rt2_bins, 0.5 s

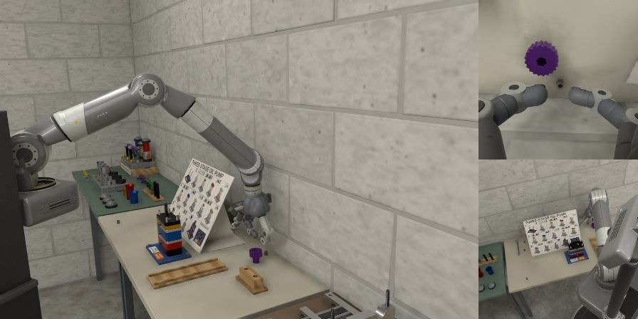R 530 -506 71, 11 -3 -99, 52 86 3, 24, tips 0 -25 158, 30 122 160, 0 23 160, -30 122 159. Base. Camera -706 -1123 645, 86 47 -21, 48 -88 -3

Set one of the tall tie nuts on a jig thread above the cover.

0 156 118 107 126 123 176 214 128 128 128 128 128 128 128 128 128 128 128 128 128 128 128
